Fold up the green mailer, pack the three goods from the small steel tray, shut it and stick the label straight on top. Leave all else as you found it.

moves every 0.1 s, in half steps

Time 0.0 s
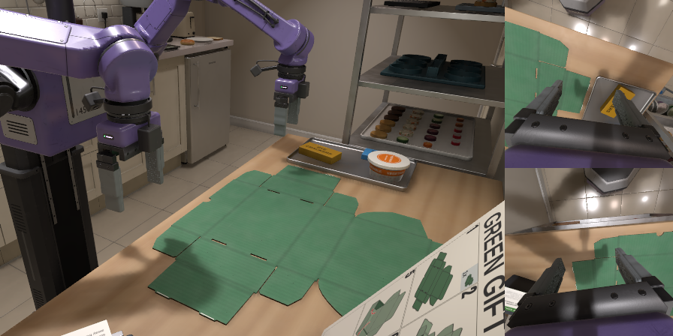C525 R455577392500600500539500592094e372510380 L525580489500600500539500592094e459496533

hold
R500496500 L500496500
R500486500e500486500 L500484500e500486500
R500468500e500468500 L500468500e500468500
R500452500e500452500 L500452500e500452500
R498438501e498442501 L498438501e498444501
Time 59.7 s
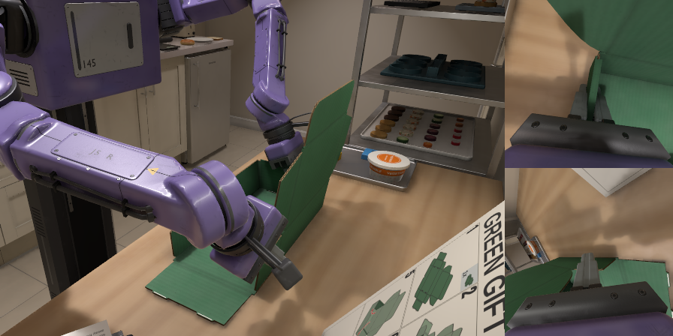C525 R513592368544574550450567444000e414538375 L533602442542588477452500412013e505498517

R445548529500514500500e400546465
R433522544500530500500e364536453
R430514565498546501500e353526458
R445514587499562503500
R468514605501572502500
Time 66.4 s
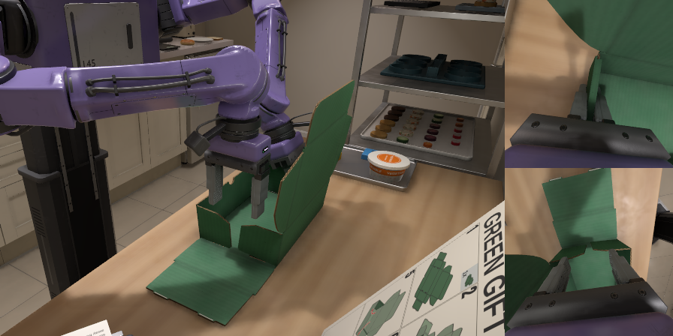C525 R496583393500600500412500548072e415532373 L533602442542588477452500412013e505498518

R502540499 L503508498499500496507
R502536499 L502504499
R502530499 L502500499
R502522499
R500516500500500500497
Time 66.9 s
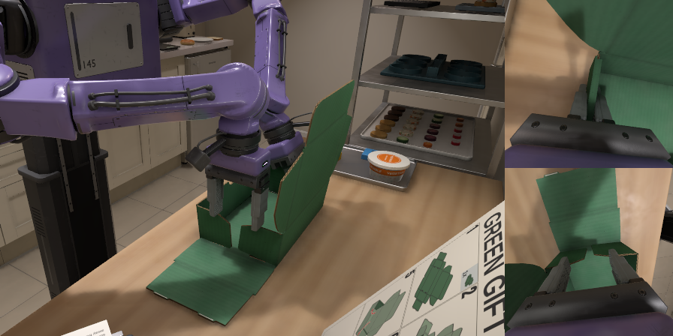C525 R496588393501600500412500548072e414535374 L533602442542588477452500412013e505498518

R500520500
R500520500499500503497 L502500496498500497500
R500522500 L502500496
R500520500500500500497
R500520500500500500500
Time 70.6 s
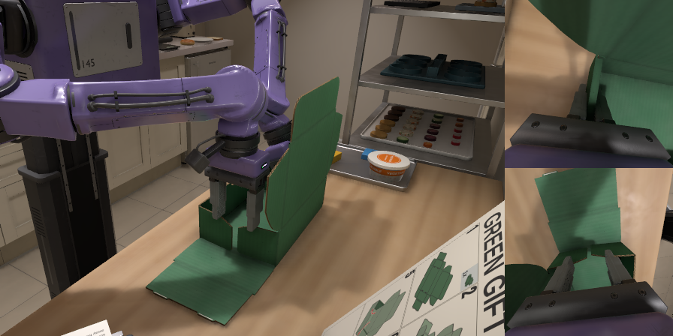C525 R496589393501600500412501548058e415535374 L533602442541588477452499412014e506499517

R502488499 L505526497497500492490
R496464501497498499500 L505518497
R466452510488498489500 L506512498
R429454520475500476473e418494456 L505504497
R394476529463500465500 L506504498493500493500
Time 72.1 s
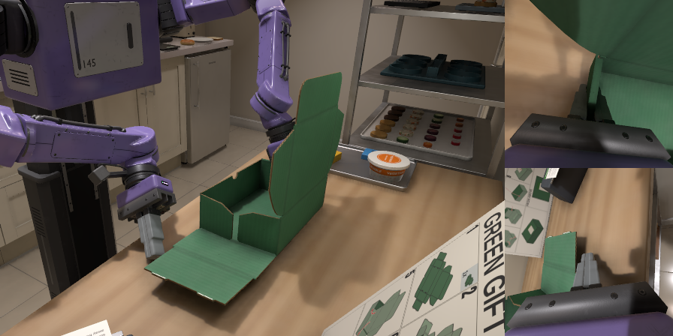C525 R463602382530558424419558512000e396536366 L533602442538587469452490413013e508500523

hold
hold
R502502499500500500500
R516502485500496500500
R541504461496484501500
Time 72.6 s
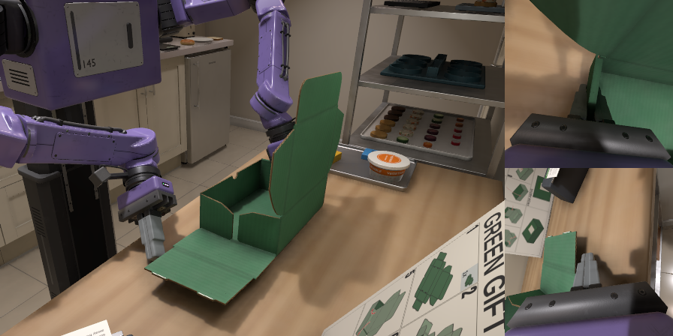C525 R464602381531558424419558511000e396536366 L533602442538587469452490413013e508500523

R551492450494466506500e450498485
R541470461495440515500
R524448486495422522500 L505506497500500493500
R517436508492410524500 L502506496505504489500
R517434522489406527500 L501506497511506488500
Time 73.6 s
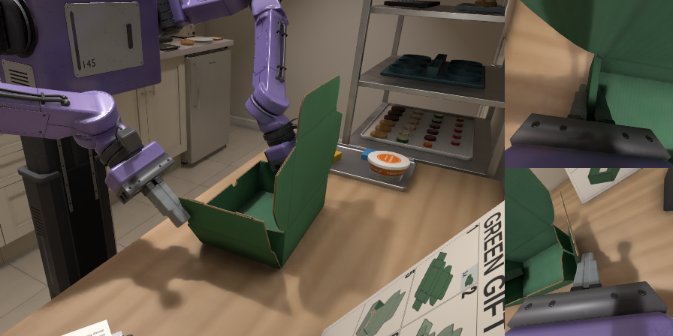C525 R477583384569567473445524420000e368523361 L533602441543588479454502411013e505499516

R564456573475448531500
R580468586473466535500e648464506
R576478579476482533500
R554486553
hold
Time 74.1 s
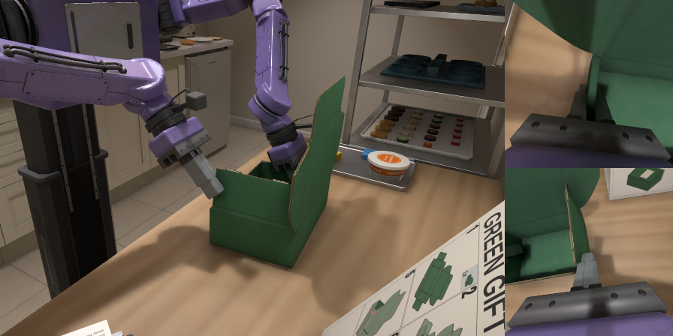C525 R488578397558576472459498409000e390516362 L535603443542588481456501410014e505499516

hold
hold
R511500510506498498500
hold
hold
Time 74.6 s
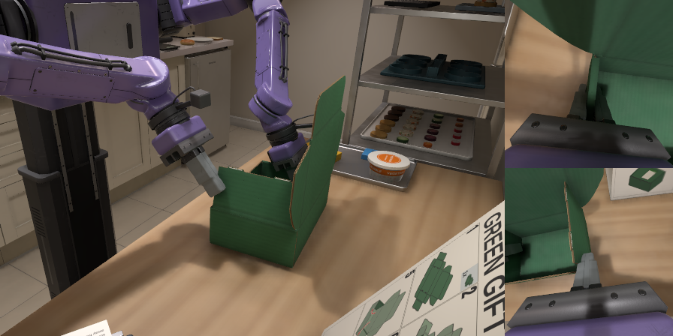C525 R488578398558577472459497409000e393515363 L535603443542588481456501410014e506499517

hold
hold
hold
hold
hold
R509498506507492496500
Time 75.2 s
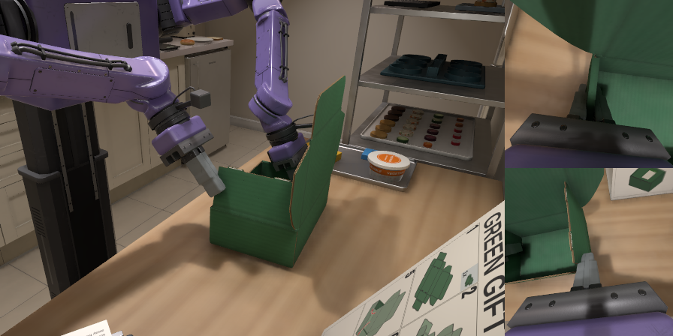C525 R488578398558577472459497409000e393515363 L535603443542588481456501410014e506499517

R506498501506486494500 L489508490502510489500
R501498497506476491500 L490508492504510488500
R495498492505470489500 L492508496506508487500
R487500484504466488500 L498508501504504488500
R482502480502466489500 L499508503507504488500
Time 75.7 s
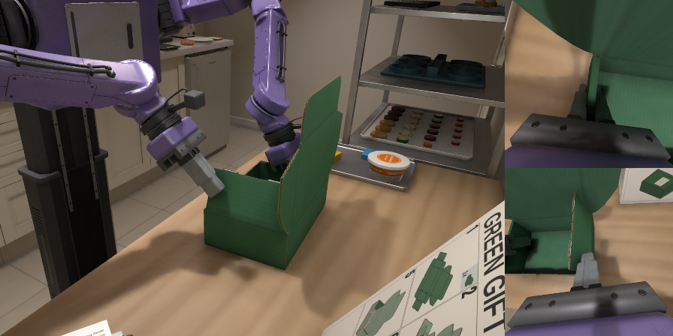C525 R488577397565574483474500403000e384517361 L534602442544588480453503412014e505499516

R483500478502466489500
R487496480502468489500
R500486493501474490500
R513478506498482494500
R521476517497492499500
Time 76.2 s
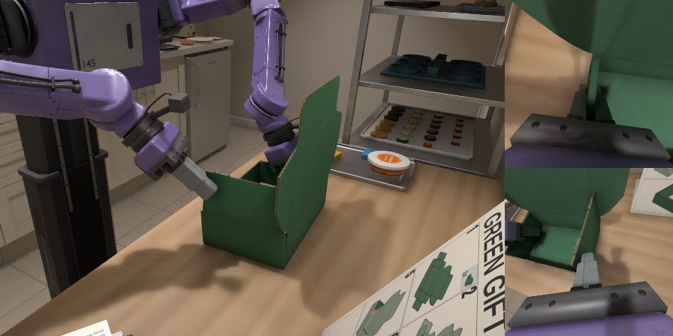C525 R486576394572569497494502400000e373518361 L534602442544587480453504412014e505499515

R523482521497498502500
R515490516
hold
hold
hold
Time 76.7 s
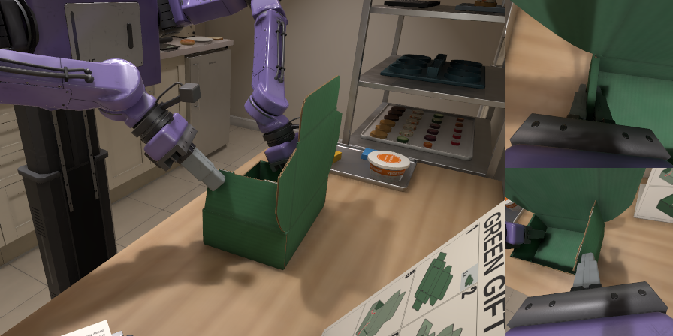C525 R489573397572570497495500400000e377516361 L534602442544588480453504412014e505499515

hold
hold
hold
hold
R499500503
hold
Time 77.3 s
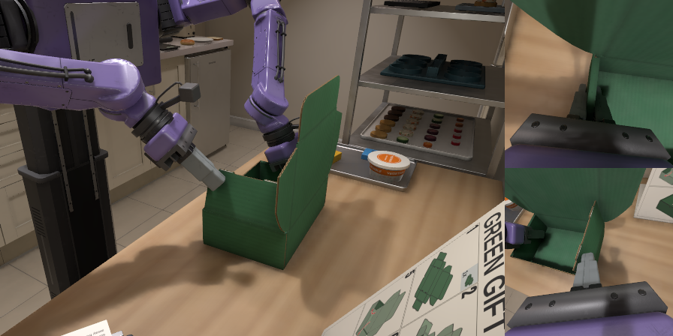C525 R489573397572570497495500400000e377516361 L534602442544588480452504412014e505499515

hold
hold
R511504510499506506500
R519508518499512510500
R528512520501526516500
R529514515505538518510
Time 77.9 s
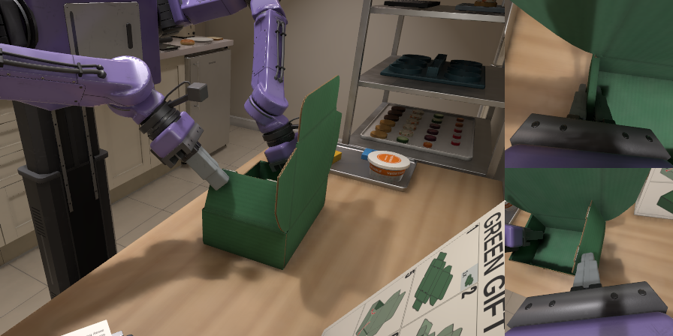C525 R490574399569572494491500400000e383515361 L534602442544588480452504412014e505499515

R525518505505544518509 L502510503
R520520494505544518528
R518526488505540518500
R523532485508534519529
R534548482508524519500
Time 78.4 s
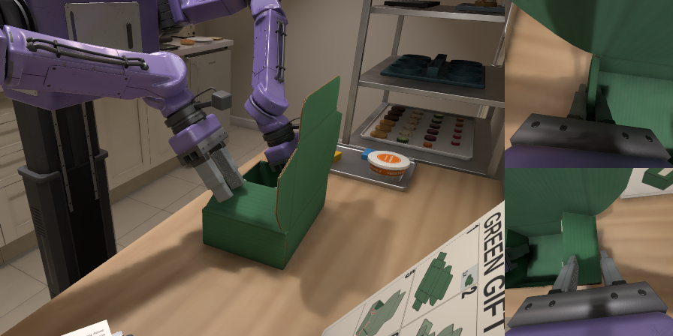C525 R495579399553582478462500408048e398513365 L534602442544588481453504412014e505499515

R546560482508514519517
R547562484
R541552485
R524536489
R512518492
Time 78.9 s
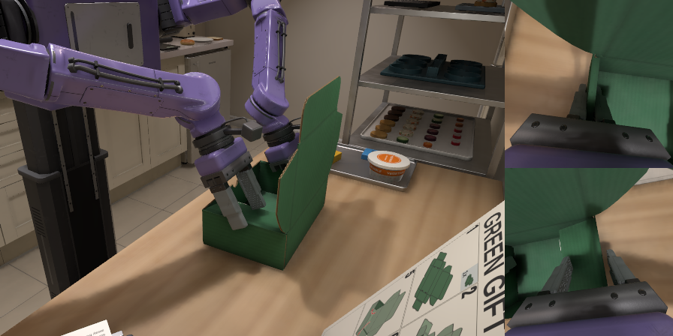C525 R503589396545587478456500410065e408517368 L534602442544588481453504412014e505499515

hold
hold
hold
R507508496
R510514493
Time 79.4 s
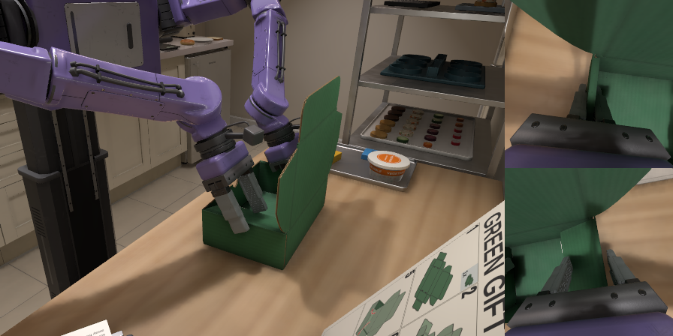C525 R503590395545587478456500410065e408518368 L534602442544588481453504412014e505499515

R515524490
R519532485
R521534484497500502500
R520534482493500504483
R520530482489500505500e527516516
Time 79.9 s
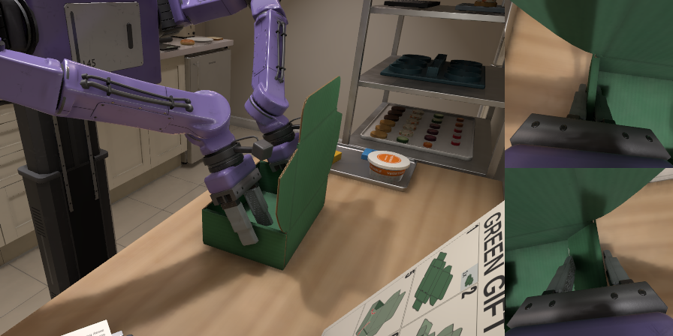C525 R507596393544587477456498410048e411520370 L533602442544588481453504412014e505499515

R517528482487500506500 Le492498481
R511522481489500505500
R504514481491500504472
R497508478
R498506482495500503490
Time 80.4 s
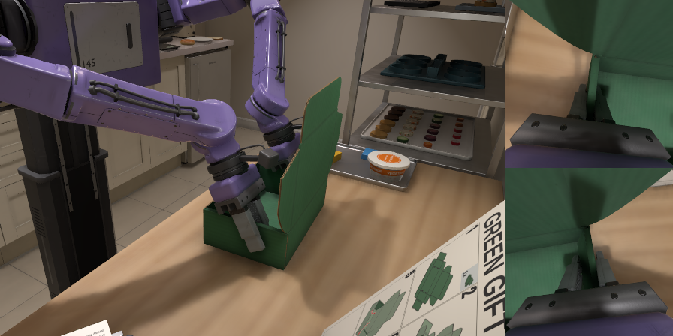C525 R508598389543586473457494410028e414522371 L533602442543588481453504412014e505499515

R499508484493502504490
R499508484493502504490
R500508488502502499490
R501508490509504496490
R502508492509504496490
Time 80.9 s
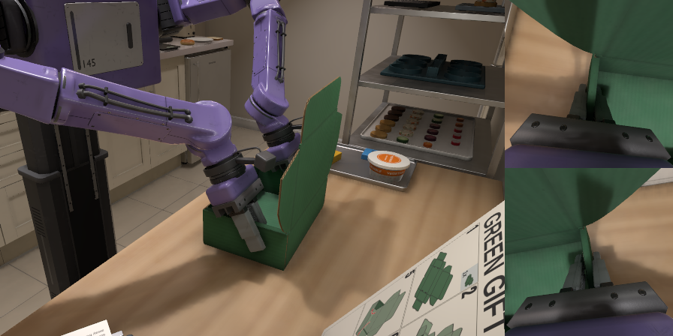C525 R508598388545586478457500410017e411522370 L533602442543588482453505412014e505499515

R502508492504502499491
R503508493498502501492
R503508493497502502492
R503508493497502502493
R503508493497502502493
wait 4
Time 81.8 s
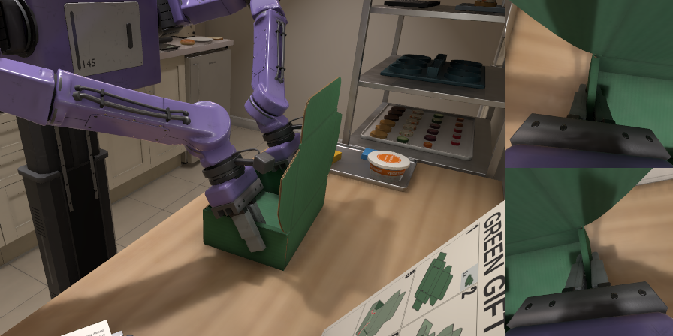C525 R508598388545587479456501410015e410523369 L533602442543588482453505412014e505499515

R502514496498500501507
R502520496
R502528496
R502538496
R502546496499502503507
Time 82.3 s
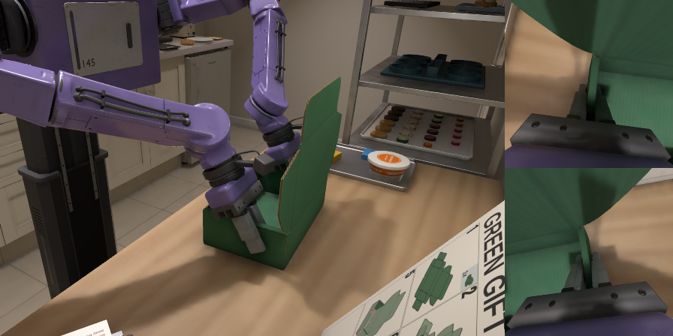C525 R508599388546586479457501410016e410523370 L533602442543588482453505412014e505499515

R502552496
R502544496
R502544496
hold
hold
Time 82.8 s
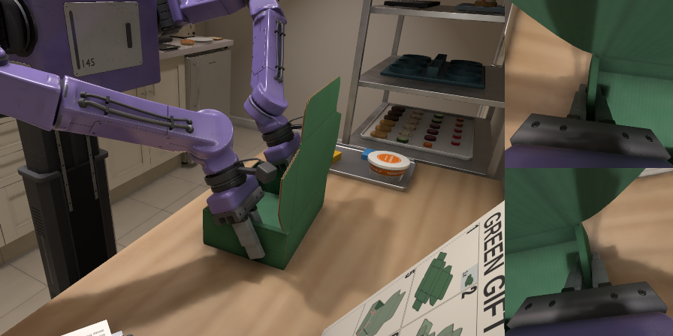C525 R508602388543588480456501410016e411525370 L533602442544588482454505412014e505499514

R503524493
R503510493
R503506493
hold
R504506495
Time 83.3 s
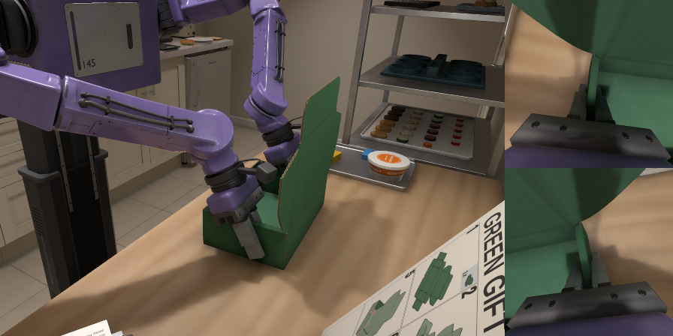C525 R507602388543588480456501410015e411524370 L533602442544588481453505412014e504498515

hold
R504508495497500495500
hold
hold
R506500494491498497510
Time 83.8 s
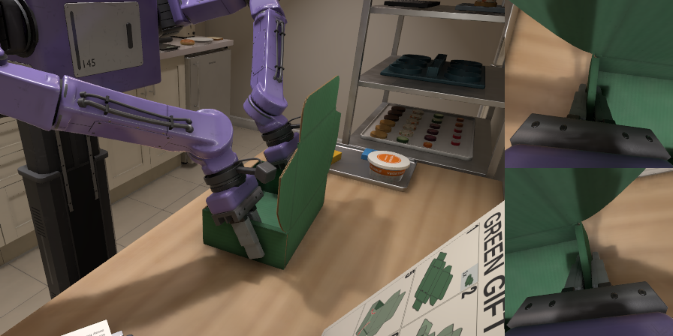C525 R507602388543588480456501410015e411524370 L533602442544588481453505412014e504498515

R506492494486498500500
R506492494479498504500
R504494495476498506500
R502498496480498506500
hold
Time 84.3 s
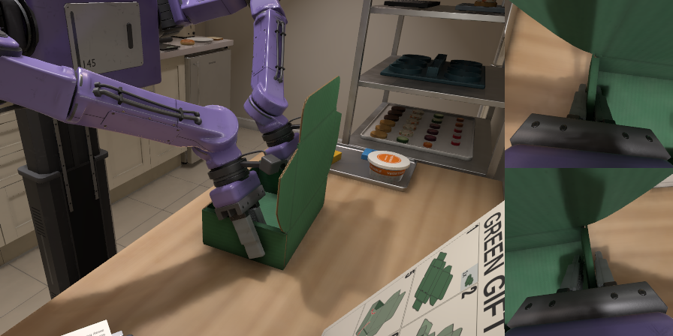C525 R508601387540586470458488410025e415522372 L533602442544588481453505412014e504498515

hold
R502502499498500501475
hold
hold
hold
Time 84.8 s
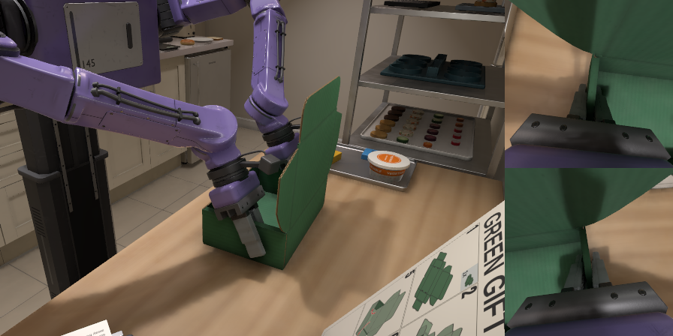C525 R508600387541586470458489410016e414521372 L533602442544588481452505412014e505498515

hold
hold
R501502502494502502500
R502502503500502500500
R503502505505502497500
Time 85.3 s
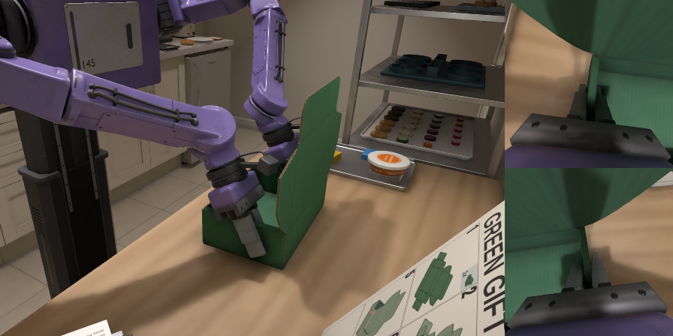C525 R508600387542586472458492410015e413522371 L533602442544588481452505412014e505498515

R503502505511500495500
R503500505513500494500
R505500504509500496500
hold
hold
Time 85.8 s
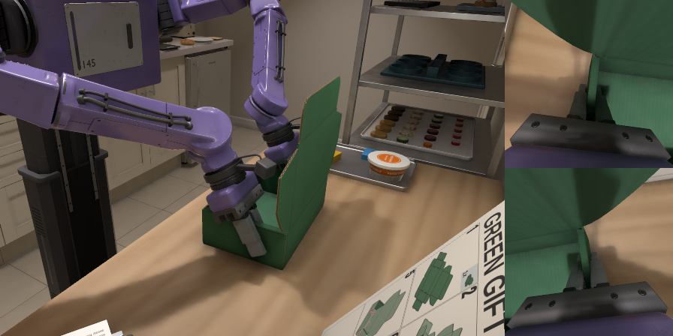C525 R508600388545587478457499410013e411523370 L533602442544588481452505412014e505498515

hold
hold
R503504501502500499506
R503510501
R503518501
R501526502
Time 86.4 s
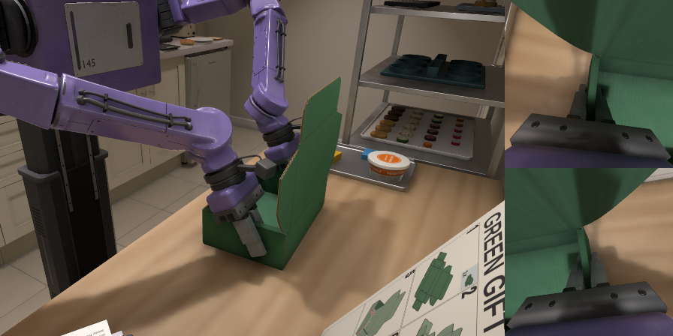C525 R508600388545587479457500410013e411523370 L533602442543588481453505412014e505498515

R501532502e502524503
R501540502500500500506
R500542500
R500544500500500500506
hold
